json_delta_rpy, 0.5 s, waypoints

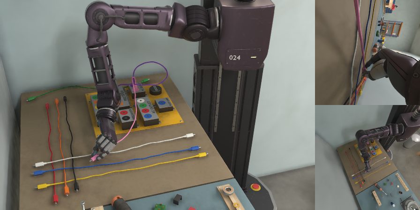R 342 -487 24, 52 -59 -62, 75 66 0, 1, tips 11 30 105, 15 49 106, 6 38 52, -8 36 47, -18 35 42. Base. Camera 1294 -310 829, -84 1 -55, 2 100 -1

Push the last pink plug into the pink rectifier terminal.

{"arm": {"position": {"x": -28.5, "y": 1.8, "z": 54.2}, "rotation": {"roll": 6.8, "pitch": 6.3, "yaw": 10.1}, "grip": 0.00, "thumb": {"thumb_x": 3.5, "thumb_y": 16.2, "thumb_z": -6.1}, "index": {"index_x": 1.0, "index_y": -16.7, "index_z": -7.1}, "middle": {"middle_x": 0.0, "middle_y": 0.0, "middle_z": -0.1}, "ring": {"ring_x": -0.1, "ring_y": 0.2, "ring_z": 0.0}, "little": {"little_x": 0.3, "little_y": 0.0, "little_z": -0.1}}, "base": {"forward": 0.2, "left": 0.0, "turn_left": 0.0}}
